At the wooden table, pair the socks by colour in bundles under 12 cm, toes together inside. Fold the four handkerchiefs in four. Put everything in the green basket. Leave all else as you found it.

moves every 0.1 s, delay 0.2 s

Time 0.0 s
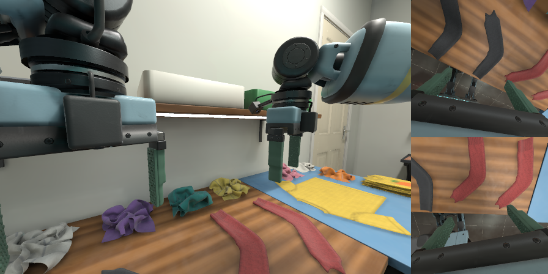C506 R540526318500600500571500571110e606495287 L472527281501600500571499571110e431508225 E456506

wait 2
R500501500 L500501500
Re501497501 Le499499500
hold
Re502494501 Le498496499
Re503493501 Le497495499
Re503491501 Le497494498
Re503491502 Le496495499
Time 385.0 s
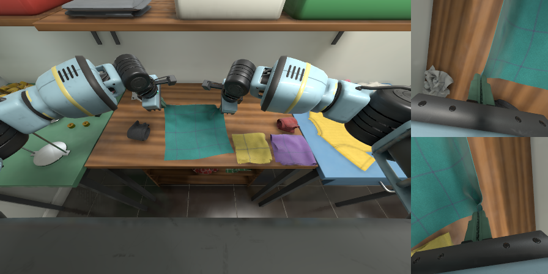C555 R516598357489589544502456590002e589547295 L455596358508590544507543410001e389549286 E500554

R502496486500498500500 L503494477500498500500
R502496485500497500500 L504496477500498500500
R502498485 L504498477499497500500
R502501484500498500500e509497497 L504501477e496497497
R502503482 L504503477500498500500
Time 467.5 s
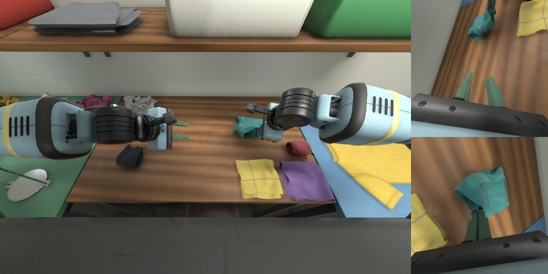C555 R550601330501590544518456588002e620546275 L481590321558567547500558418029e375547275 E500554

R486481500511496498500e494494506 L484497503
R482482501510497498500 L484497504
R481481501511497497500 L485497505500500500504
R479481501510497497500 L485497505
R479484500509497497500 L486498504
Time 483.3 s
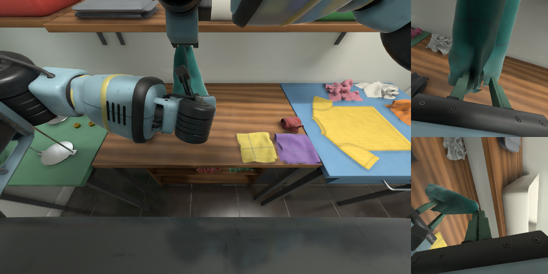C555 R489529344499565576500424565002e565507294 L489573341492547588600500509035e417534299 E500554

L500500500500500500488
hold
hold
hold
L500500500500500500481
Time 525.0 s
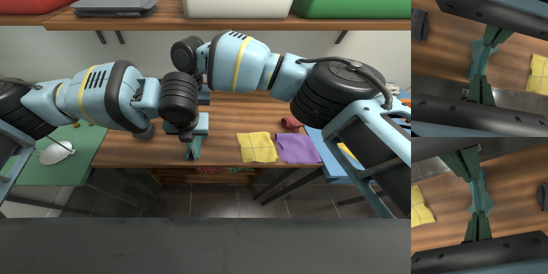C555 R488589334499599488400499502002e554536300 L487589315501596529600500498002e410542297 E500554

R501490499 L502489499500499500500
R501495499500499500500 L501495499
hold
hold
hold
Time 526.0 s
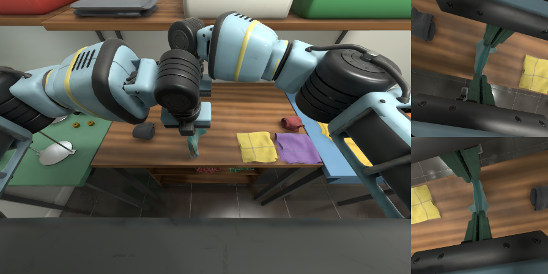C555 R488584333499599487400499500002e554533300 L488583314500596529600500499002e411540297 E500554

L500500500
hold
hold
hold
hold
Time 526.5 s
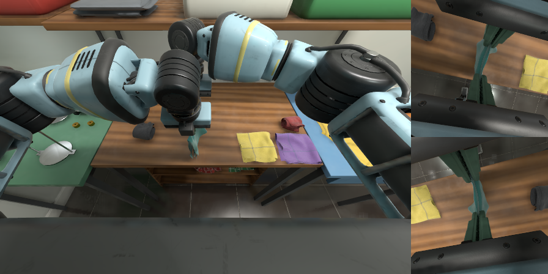C555 R488584333499599487400499500002e554534300 L488583314500596529600500500002e411540297 E500554

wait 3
R502504501501500501500 L503505501500500502500
R506509502501500503500 L506510501500499504500
R511514502500500506500e520508502 L511514501500499506500
R513517502500500507500e527510500 L514517502500500507500
R514517501500500507500 L514518501500500507500
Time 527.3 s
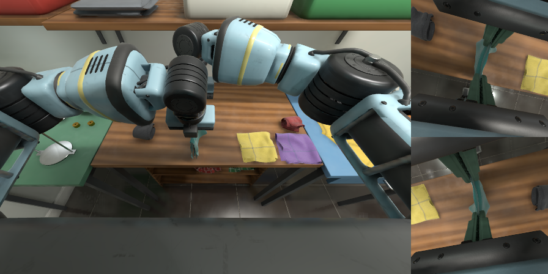C555 R491587333495599488400495500002e559536300 L491587315495596529600505500002e416541298 E500554

R514515500500500506500 L513516500500500506500e524501504
R511511500500500504500 L511511500500500505500
R508508500500500503500 L508507500500500503500
R504504500 L504504500
hold
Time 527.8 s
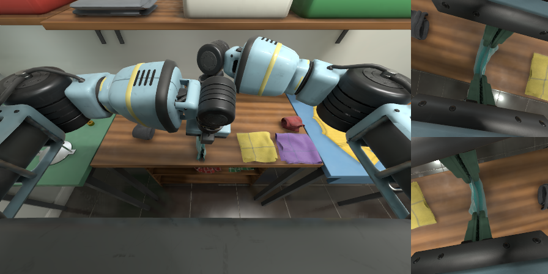C555 R497594334485598488401485500002e570541300 L497594315485594529599516500002e428541300 E500554

hold
hold
hold
hold
hold
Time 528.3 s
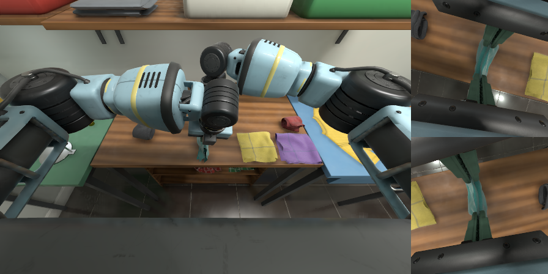C555 R497594333485598488401485500002e571541300 L497594315485594529599516500002e428542300 E500554

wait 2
B500497500
B500491500
B500485500
B500480500
B501475501
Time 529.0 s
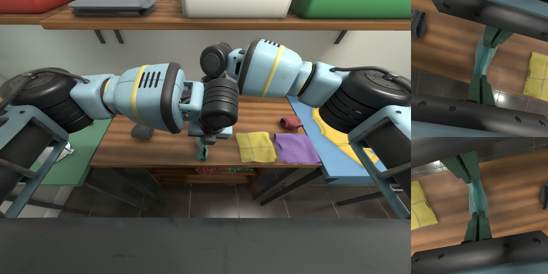C555 R498594333485598488401485500002e572541300 L498594315485595529599515500002e428542300 E500554

B501471501
B500468500
B500466500
B500466501
B500466501
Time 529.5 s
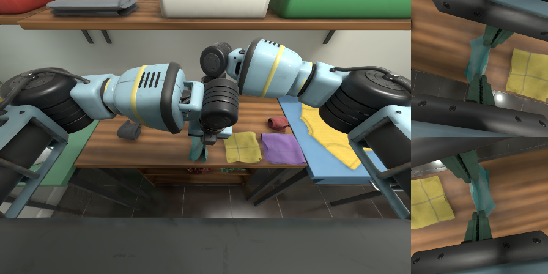C555 R497594333485598488401485500002e571541300 L497594315485594529599516500002e428542300 E500554

B500467500
B500469500
B500473501
B500478501
B500483500
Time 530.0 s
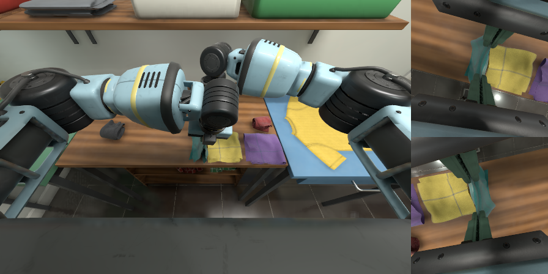C555 R497594334485598488401485500002e571541300 L497594315485594529599516500002e427542300 E500554

B500488500
B500494500
hold
hold
hold
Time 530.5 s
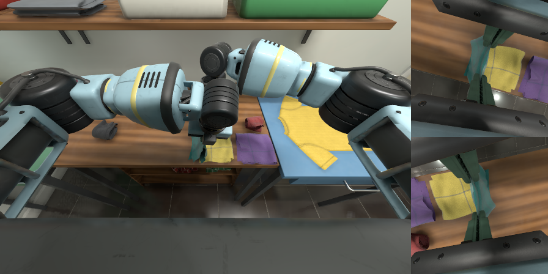C555 R497594333485598488401485500002e571541300 L497594315485594529599516500002e428542300 E500554

hold
hold
hold
R503501500500500501500 L503501500500500501500
R507502500500500502500 L507502500
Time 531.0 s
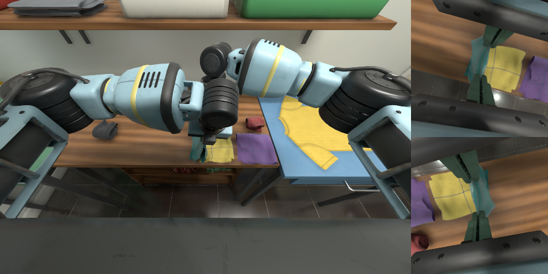C555 R497594333485598488401485500002e571541300 L497594315485594529599516500002e428542300 E500554

R511503500500500503500 L511503500500500502500
R513504500500500503500 L513503499500501503500
R515505500500500503500 L515505499500501504500e522493500
R516506500499501504500 L515506500500500504500e523487500
R515507500500500504500 L515507500500500503500e523492499
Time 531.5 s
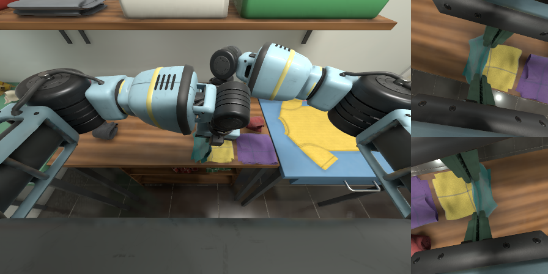C555 R503597333480597488402480500002e579544298 L503597315481594529598520499002e436541301 E500554

R514509500500500504500 L515509500500500503500
R514509500500500504500 L514510500500500504500
R514513499500500503500 L513512500500500504500
R513511500500500503500 L513511500501500503500
R512512500500500503500 L512512500500500503500
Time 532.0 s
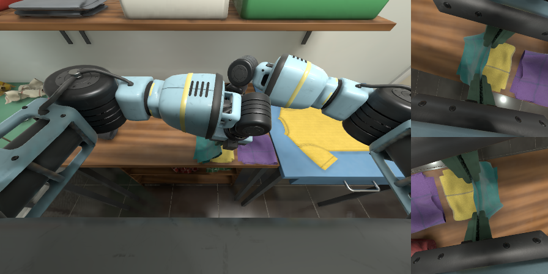C555 R511602333473596488404473500002e589549295 L511602315474592529596527499002e448541299 E500554

R511513500500500504500 L512513500500500503500
R512514500500500503500 L511513500500500503500
R511514500500500503500 L510514500500500503500
R509514500500500503500 L509515500500500503500
R506514500500500503500 L507514500500500503500
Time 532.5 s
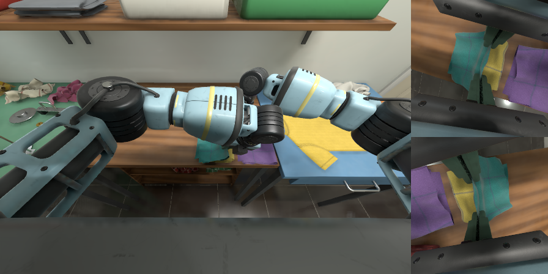C555 R518609333467594488406467500002e595554291 L518609315469590529594533500002e458546297 E500554

R505513500500500503500 L505512500501500503500
R504510500500500502500 L503509500
R502507500 L502507500500500501500
R501503500500500501500
R500501500e501497501
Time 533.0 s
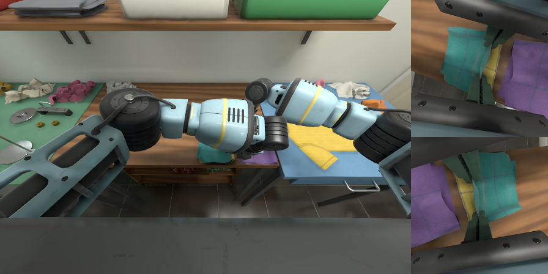C555 R520615334463592488407463500002e598558289 L520615315465589529593537500002e464549295 E500554

Le501496501
hold
hold
hold
hold
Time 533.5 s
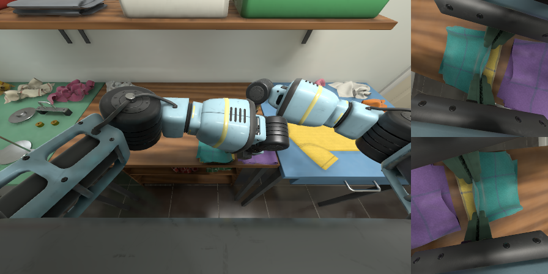C555 R520615333463592488407463500002e598557289 L520615314465589529593537500002e464548295 E500554

R499500500500500500512 L499500500500500500511
R498499500 L497499500
R496499500 L496499500
R496498500 L497499500
L498499500
hold
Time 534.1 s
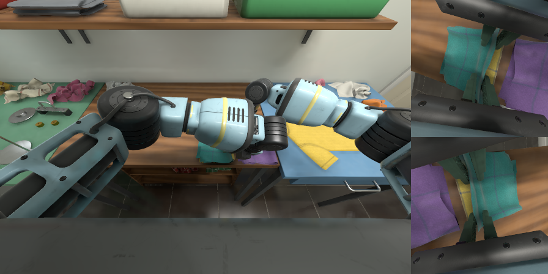C555 R519614333463592488407463500014e597557290 L519614314465589529593537500013e463548295 E500554

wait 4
R500500499 L501500500
hold
hold
hold
Le499508499
